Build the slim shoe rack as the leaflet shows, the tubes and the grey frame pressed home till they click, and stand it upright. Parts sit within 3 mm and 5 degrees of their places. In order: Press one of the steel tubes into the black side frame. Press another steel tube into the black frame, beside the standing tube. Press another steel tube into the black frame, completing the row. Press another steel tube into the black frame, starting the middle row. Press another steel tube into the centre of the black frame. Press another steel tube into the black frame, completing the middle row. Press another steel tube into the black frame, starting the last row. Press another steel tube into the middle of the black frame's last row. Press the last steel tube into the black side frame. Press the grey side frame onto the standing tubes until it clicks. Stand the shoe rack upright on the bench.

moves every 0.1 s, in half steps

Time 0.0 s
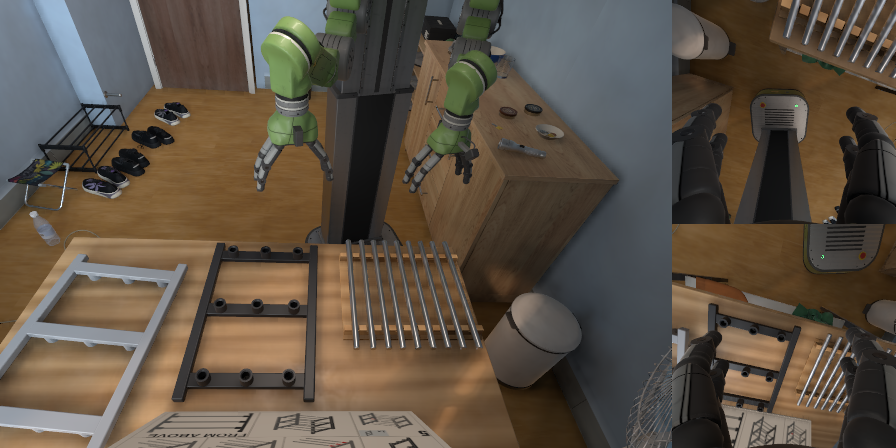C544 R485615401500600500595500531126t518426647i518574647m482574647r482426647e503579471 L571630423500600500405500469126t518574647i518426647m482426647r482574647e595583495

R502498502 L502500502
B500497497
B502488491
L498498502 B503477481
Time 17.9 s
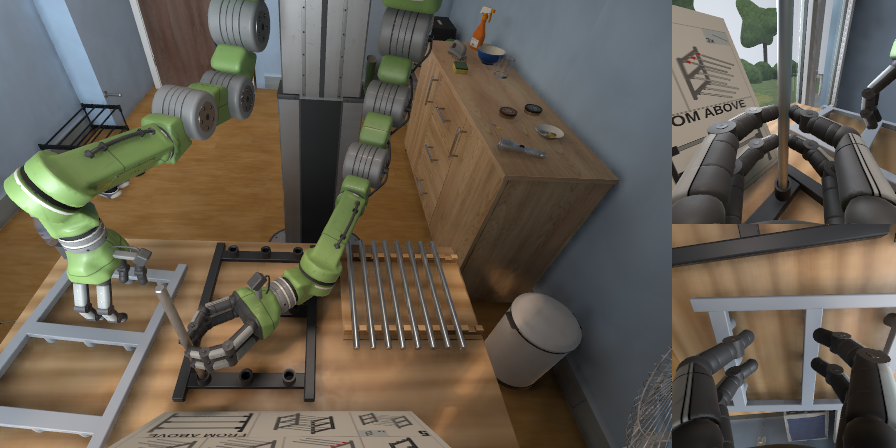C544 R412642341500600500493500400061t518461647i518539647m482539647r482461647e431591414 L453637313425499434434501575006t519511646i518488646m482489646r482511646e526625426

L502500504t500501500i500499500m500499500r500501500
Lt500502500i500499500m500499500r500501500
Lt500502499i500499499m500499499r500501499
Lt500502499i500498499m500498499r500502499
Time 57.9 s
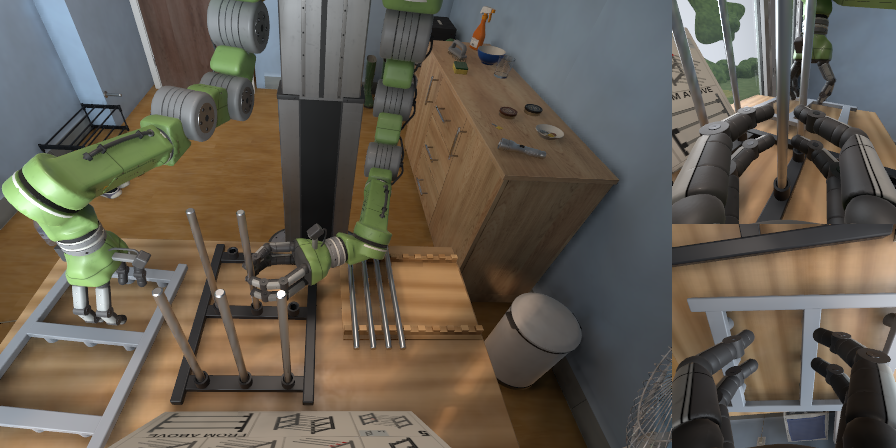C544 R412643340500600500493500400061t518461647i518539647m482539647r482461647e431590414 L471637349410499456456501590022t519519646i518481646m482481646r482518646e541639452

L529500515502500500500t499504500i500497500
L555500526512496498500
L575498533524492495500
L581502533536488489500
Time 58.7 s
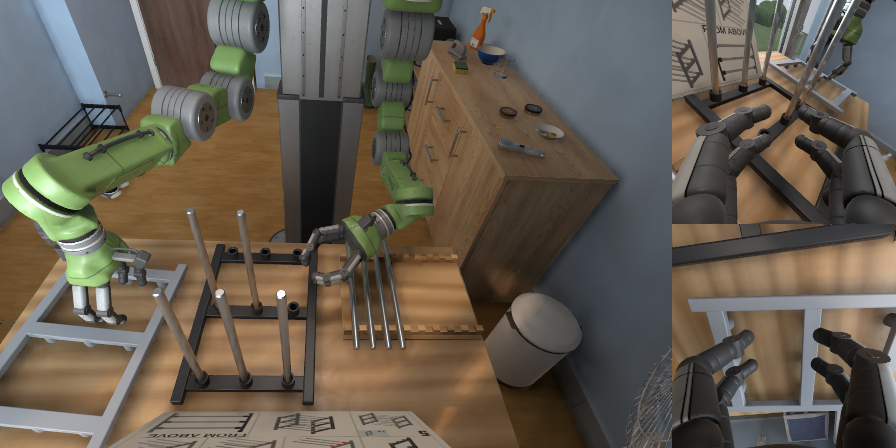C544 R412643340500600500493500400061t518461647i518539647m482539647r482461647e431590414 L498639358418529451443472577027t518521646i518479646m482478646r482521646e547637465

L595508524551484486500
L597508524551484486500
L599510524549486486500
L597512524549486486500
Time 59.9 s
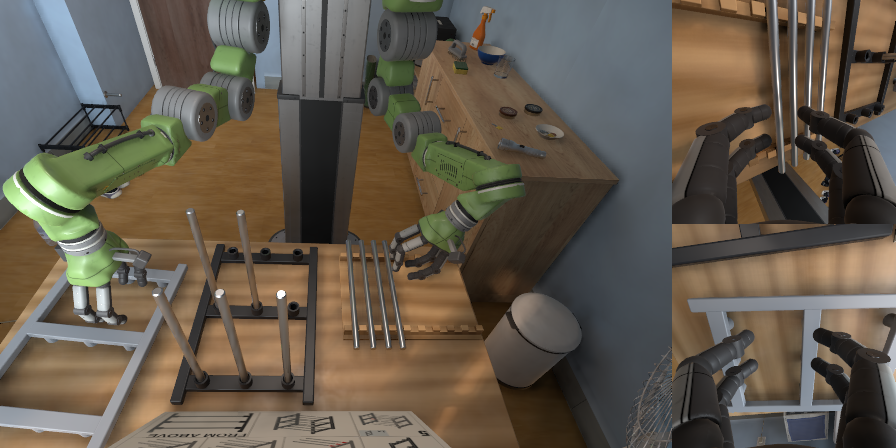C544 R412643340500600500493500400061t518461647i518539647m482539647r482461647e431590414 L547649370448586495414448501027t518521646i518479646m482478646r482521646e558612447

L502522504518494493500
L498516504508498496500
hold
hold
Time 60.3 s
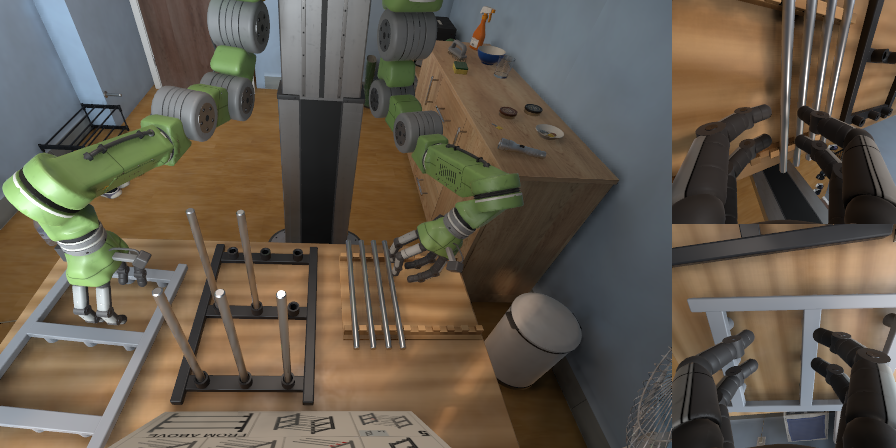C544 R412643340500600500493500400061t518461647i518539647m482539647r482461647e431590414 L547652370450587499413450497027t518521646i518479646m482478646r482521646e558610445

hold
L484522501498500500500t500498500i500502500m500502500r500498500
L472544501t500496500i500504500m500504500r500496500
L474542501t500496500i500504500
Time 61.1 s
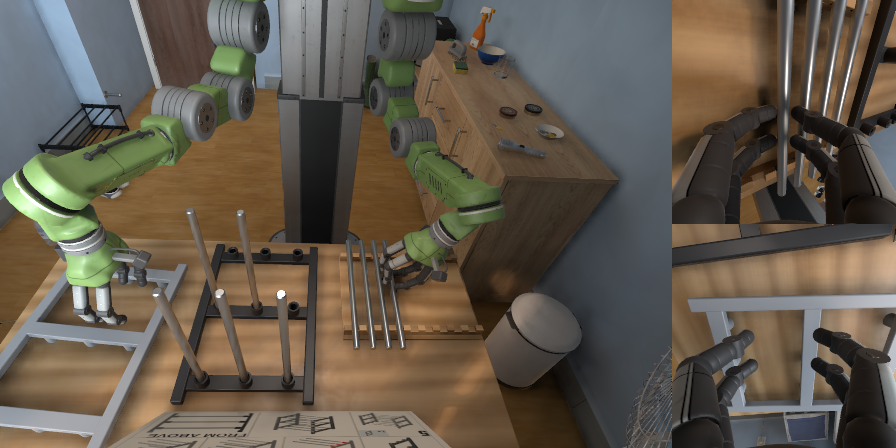C544 R412643340500600500493500400061t518461647i518539647m482539647r482461647e431590414 L542660370450587498413450498013t518514646i518485646m482485646r482514646e556615446

L502498502t500496500i500504500m500504500r500496500
Lt500496500i500500501m500504500r500496500
Lt501500500i500501500m500501500r500499500
Lt500490496i500516493m500514494r500486494
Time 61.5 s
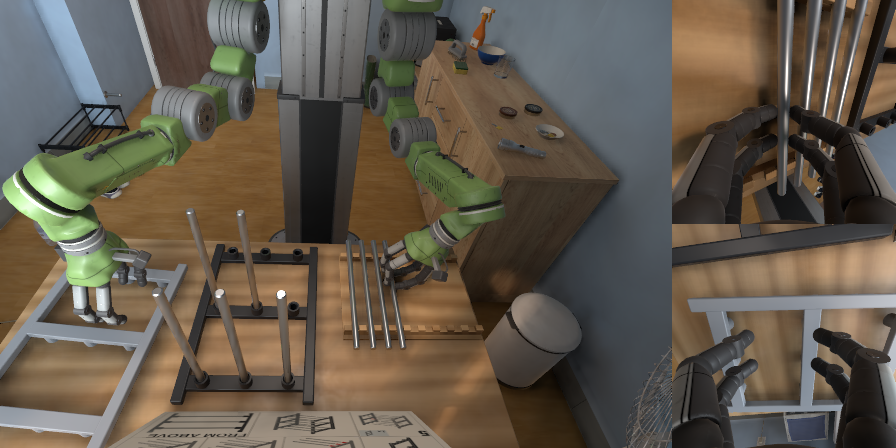C544 R412643340500600500493500400061t518461647i518539647m482539647r482461647e431590414 L542660370450587498413450498011t518512647i518485647m482486647r482513647e556615446

Lt500481490i500530484m500528485r500473485
Lt500474485i500537476m500536477r500465477
L500496502i500536477m500535478r500466478
L500482502498500502500t500476486i500535478
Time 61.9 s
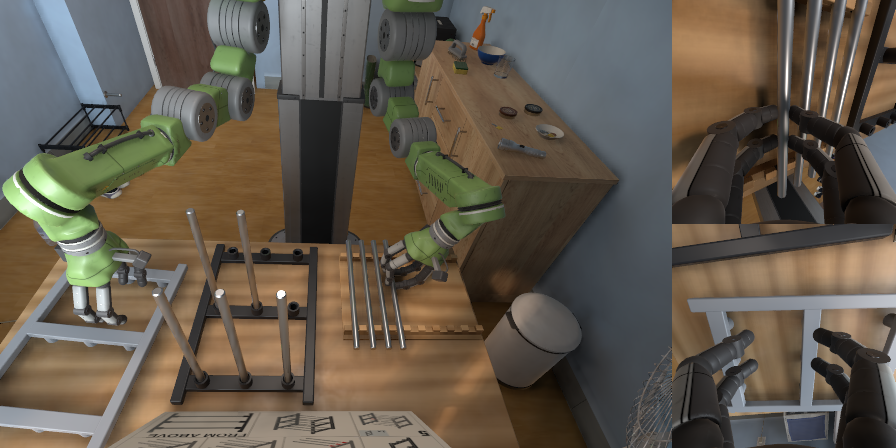C544 R412643340500600500493500400061t518461647i518539647m482539647r482461647e431590414 L542659370450587498413450498006t518510646i518488646m482488646r482510645e556615446

L496466502492502502500r500467480
L488444498478506505500
L474428493462512511500
L462426487451514514500
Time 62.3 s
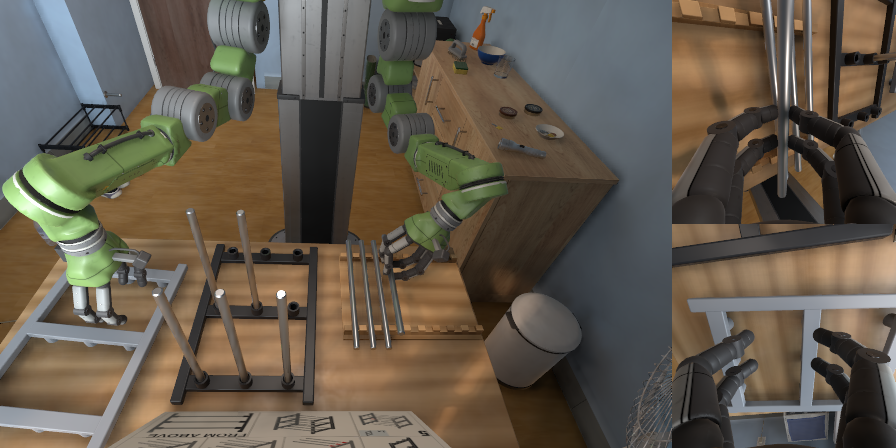C544 R412643340500600500493500400061t518461647i518539647m482539647r482461647e431590414 L539649369447584488415448509006t518510645i518488646m482488646r482510645e555614450

L449436482449516514500
L437448476449516514500
L429456469447516514500
L421460463447514514500
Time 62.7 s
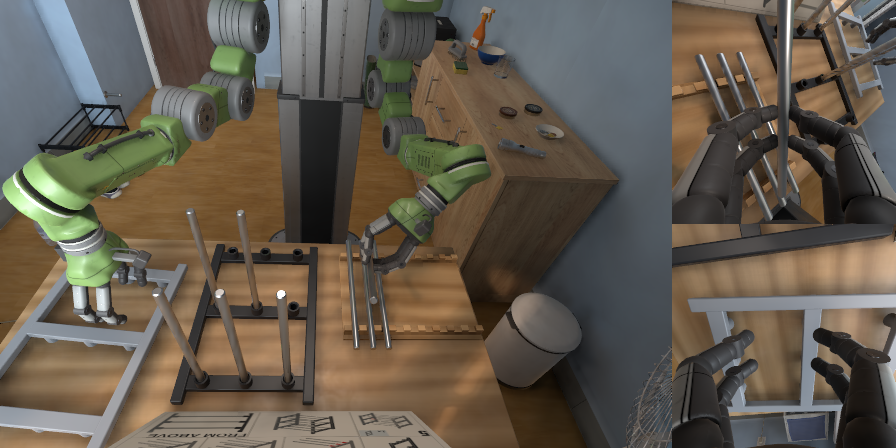C544 R412643340500600500493500400061t518461647i518539647m482539647r482461647e431590414 L524636362435567463424449541006t518510645i518488646m482488646r482510645e552620456

L415462463447514514500
L413466463447516516500
L415470465445516516500
L419474467445514516500
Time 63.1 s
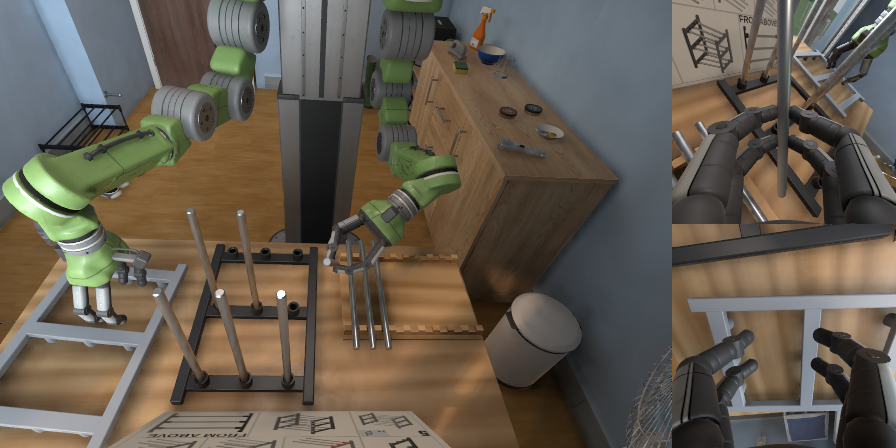C544 R412643340500600500493500400061t518461647i518539647m482539647r482461647e431590414 L506629354425543450435462566006t518510645i518488646m482488646r482510645e549627457

L425478471447514514500
L435484478447516514500
L445490484445516514500
L458502492447516516500
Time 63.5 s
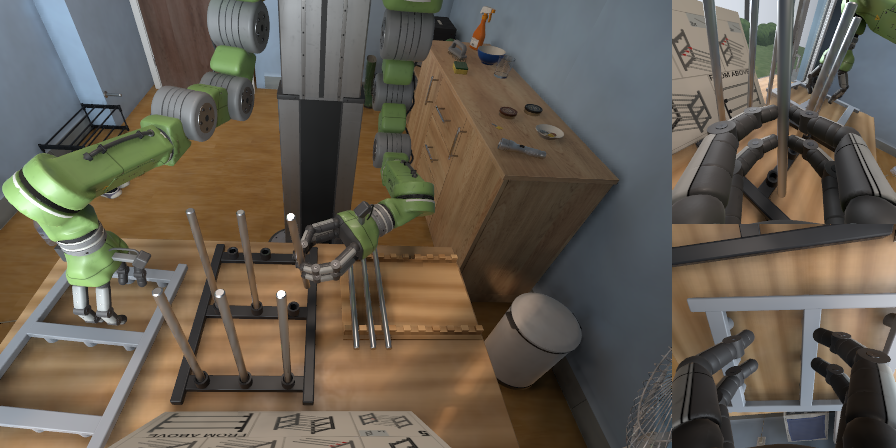C544 R412643340500600500493500400061t518461647i518539647m482539647r482461647e431590414 L493625349416516448446485583006t518510645i518488646m482488646r482510645e547633457

L470510501451514514500
L484516503464510511500
L494518504478504505500
L498512502490502504500
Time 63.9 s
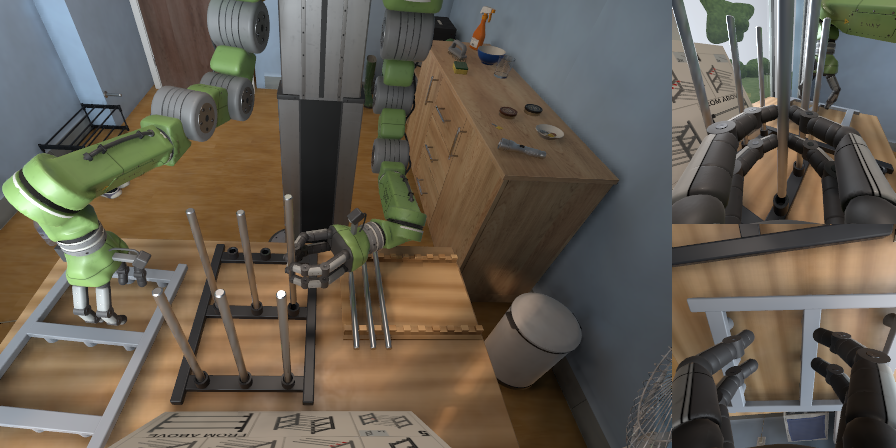C544 R412643340500600500493500400061t518461647i518539647m482539647r482461647e431590414 L489628349413500451451501587006t518510645i518488646m482488646r482510645e546637456

hold
hold
L502498502
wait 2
L502498504
L504498504
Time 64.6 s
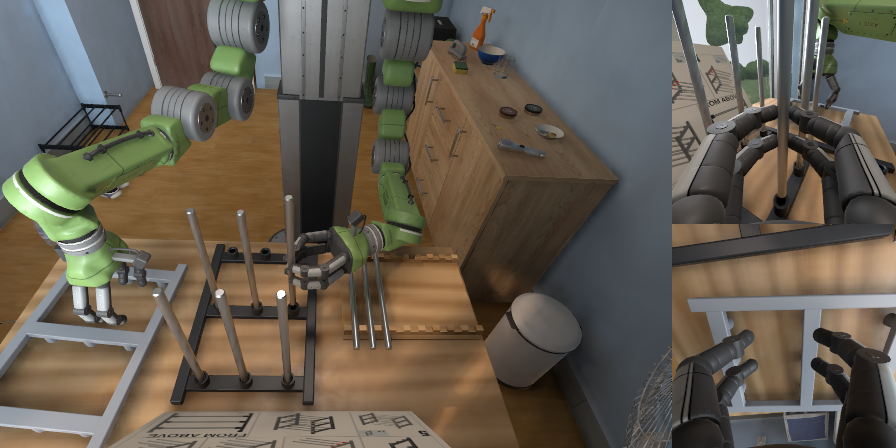C544 R412643340500600500493500400061t518461647i518539647m482539647r482461647e431590414 L489628349412499452452501588006t518510645i518488646m482488646r482510645e546638456

hold
L502498502
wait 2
L502506500
L502512500
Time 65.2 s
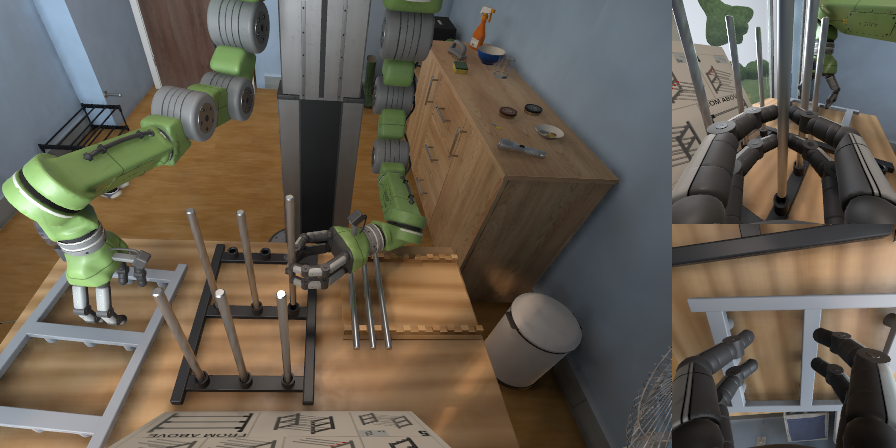C544 R412643340500600500493500400061t518461647i518539647m482539647r482461647e431590414 L489629349412499452452501588006t518510645i518488646m482488646r482510645e546638456

L502520500
L500522502
L500526502
L502528502502500500500
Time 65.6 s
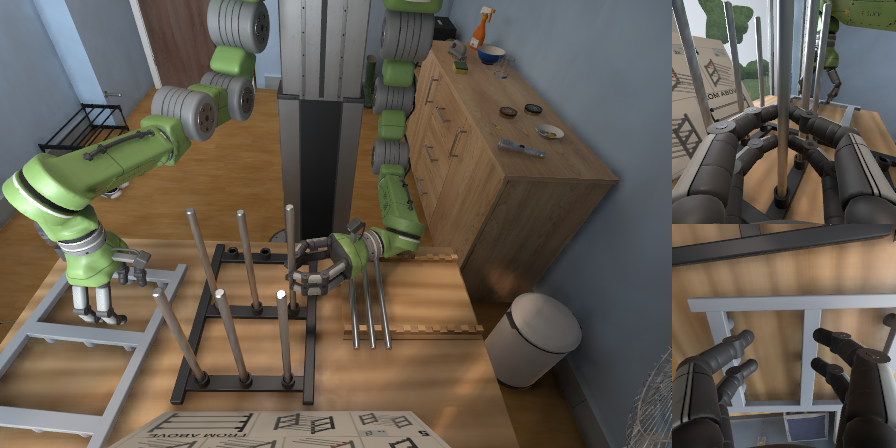C544 R412643340500600500493500400061t518461647i518539647m482539647r482461647e431590414 L489634349412499452452501588006t518510645i518488646m482488646r482510645e546638456

L502528502502500498500
L502528502502500498500
L500528504
L500534502504500498500i501536477
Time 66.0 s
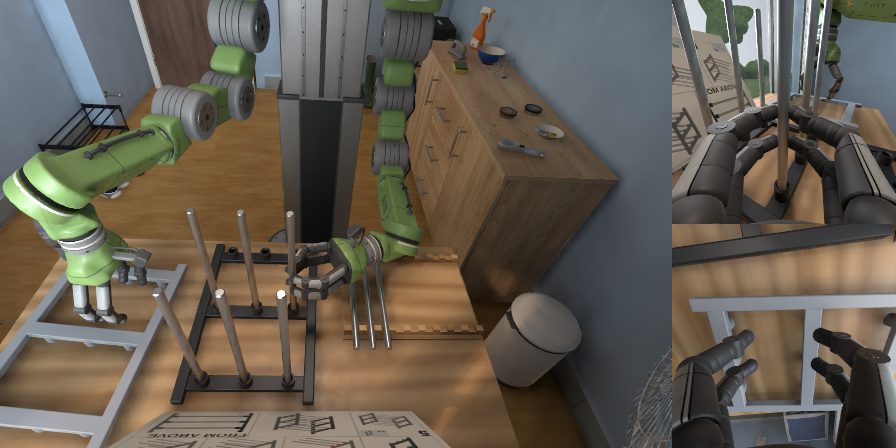C544 R412643340500600500493500400061t518461647i518539647m482539647r482461647e431590414 L490636349412499452452501588006t519510645i518488646m482488646r482510645e546639456

Li500535478r500467479
L502532502
hold
hold
L500516502504500498500t500488494i500519491m500519491r500482491
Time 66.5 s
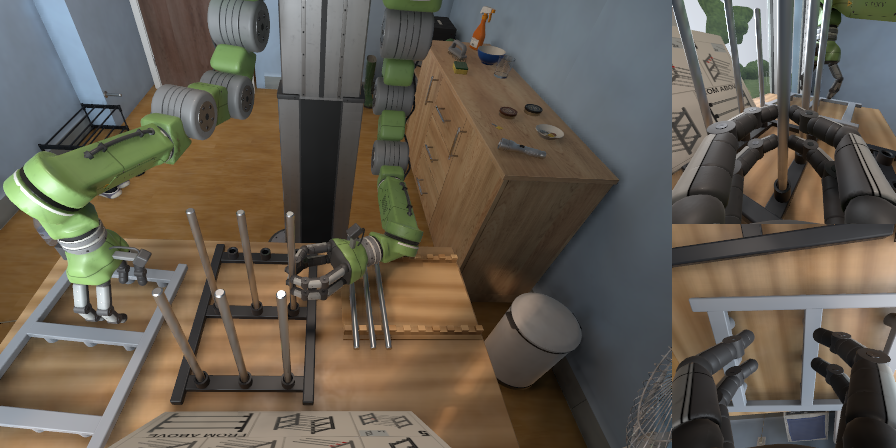C544 R412643340500600500493500400061t518461647i518539647m482539647r482461647e431590414 L489637349412498452452501588006t519510645i518488646m482488645r482510645e546639456

L500502502500500500500t499500500i500501500m500501500r500499500
L500500502t500501500i500499500m500499500r500501500
L500500502t500501500i500499500m500499500r500501500
Lt500501500i500498500m500498500r500501500
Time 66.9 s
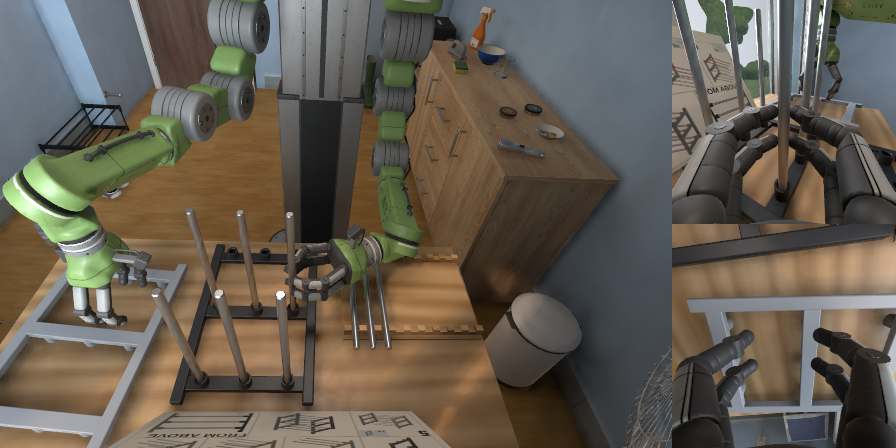C544 R412643340500600500493500400061t518461647i518539647m482539647r482461647e431590414 L490637349412498452452501588011t519513646i518486646m482486646r482513646e546639456

Lt500502500i500498500m500498500r500502500
Lt500508500i500493500m500492500r500507500
L504498504i500493500m500492500r500507500
L514498509i500495500m500495500
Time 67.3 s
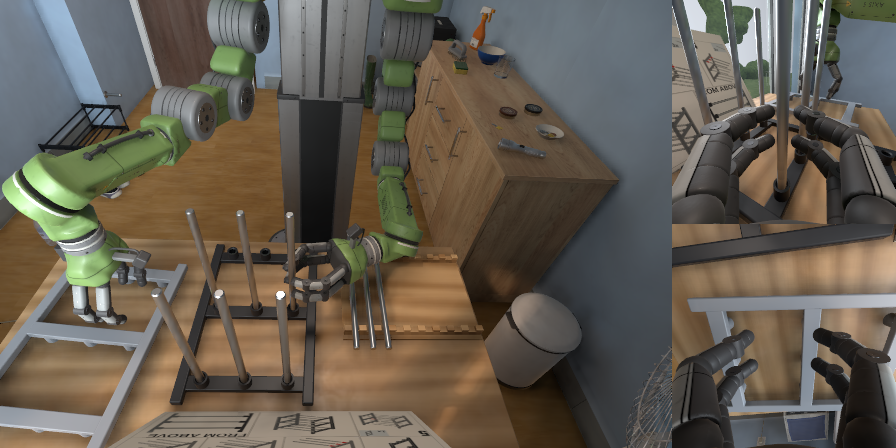C544 R412643340500600500493500400061t518461647i518539647m482539647r482461647e431590414 L490637349412499452452501588022t519519646i518481647m482481646r482518646e546639457

L527498517502498498500r500503501
L549500528514496497500r500502501
L565500534526492493500
L565502534538490491500
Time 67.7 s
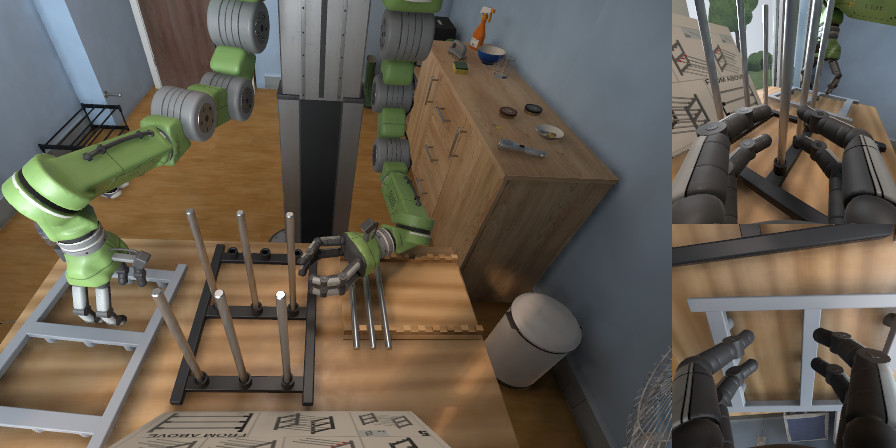C544 R412643340500600500493500400061t518461647i518539647m482539647r482461647e431590414 L499637353414506449449494586026t519521646i518479647m482479646r482521647e548639462

L557502528544488490500t500501501
L555504524548486488500
L557506522549486486500
L557508522549486486500
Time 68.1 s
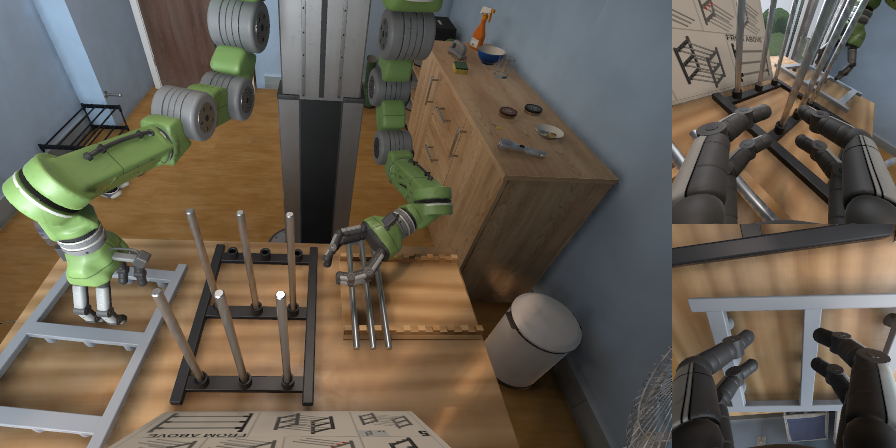C544 R412643340500600500493500400061t518461647i518539647m482539647r482461647e431590414 L509639358420527447441474577027t519522647i518479647m482479646r482521647e549636467

L559508524548486488500
L561510524548486488500
L561512524550486488500
L559510522550486488500
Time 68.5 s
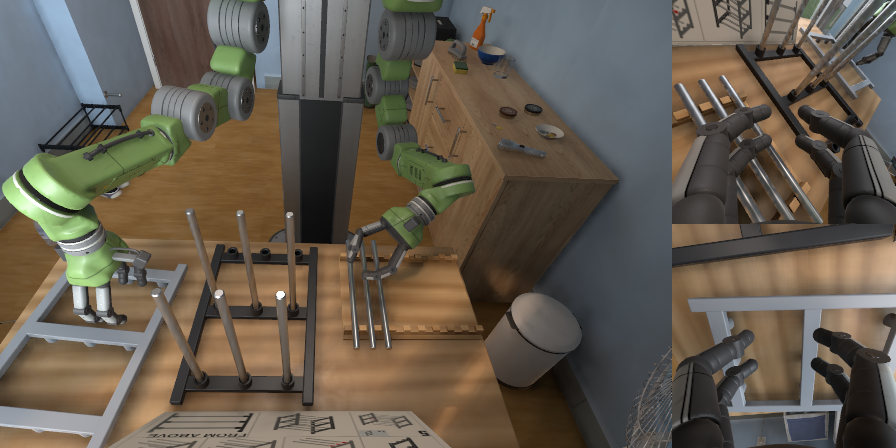C544 R412643340500600500493500400061t518461647i518539647m482539647r482461647e431590414 L523642363429554454430455555027t519522647i518479647m482479646r482521647e551630464

L555510520549486486500
L551510518549486486500
L547510518548486488500
L541510516548486488500e514460452
